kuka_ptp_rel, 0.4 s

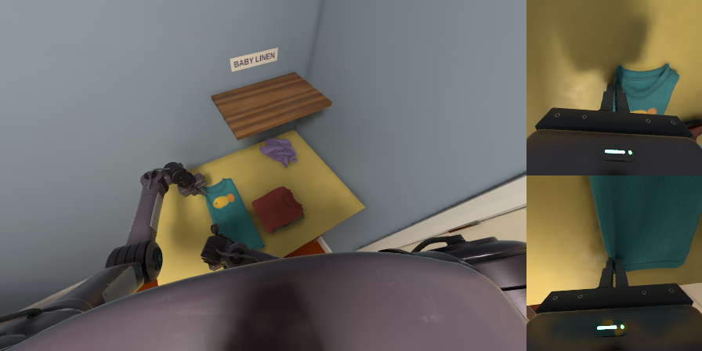R joints 2 2 -65 89 2 -90 46, 251 90 21, 2 -7 -100, 29 -95 7, 4. L joints 28 8 2 50 -57 -65 66, 564 194 20, 7 -25 -97, 28 -93 25, 4. Torso joints 867. Base. Camera 124 -11 765, 54 -10 -83, -18 -98 0

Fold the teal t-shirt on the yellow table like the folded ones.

R: PTP_REL {A1 0.18, A2 -0.31, A3 -0.16, A4 0.13, A5 0.05, A6 -0.60, A7 0.08}
R: GRIP(44.2)
L: PTP_REL {A1 0.17, A2 0.07, A3 0.72, A4 0.03, A5 -0.89, A6 -0.41, A7 0.23}
L: GRIP(43.9)
